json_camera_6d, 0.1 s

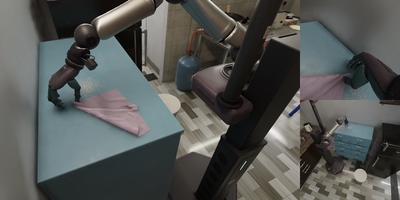R -287 7 638, -2 75 66, -85 33 -41, 36, tips 15 20 124, 21 72 126, 4 72 126, -13 75 123, -29 74 110. Camera 1575, 2 -75 -66
{"arm": {"position": [-0.287, 0.007, 0.638], "rotation": [0.530, 0.565, -0.632, -0.848, 0.335, -0.411], "gripper": 0.036, "thumb": [0.015, 0.020, 0.124], "index": [0.021, 0.072, 0.126], "middle": [0.004, 0.072, 0.126], "ring": [-0.013, 0.075, 0.123], "little": [-0.029, 0.074, 0.110]}}

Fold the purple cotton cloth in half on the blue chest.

{"arm": {"position": [-0.288, -0.008, 0.625], "rotation": [0.537, 0.562, -0.629, -0.843, 0.340, -0.416], "gripper": 0.044, "thumb": [0.015, 0.017, 0.124], "index": [0.021, 0.076, 0.125], "middle": [0.004, 0.076, 0.125], "ring": [-0.012, 0.076, 0.122], "little": [-0.028, 0.079, 0.109]}}
